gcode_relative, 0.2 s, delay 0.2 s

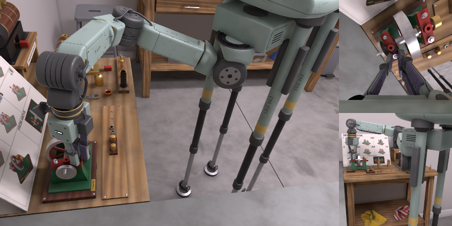R 776 -27 116, 0 0 -100, -87 -49 0, 13. Base. Camera 955 425 666, -56 -51 -65, -73 68 9

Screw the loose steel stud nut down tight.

G91 G1 X-1.1 Y-0.7 Z-0.1 A0.0 B0.0 C15.2 S28.3
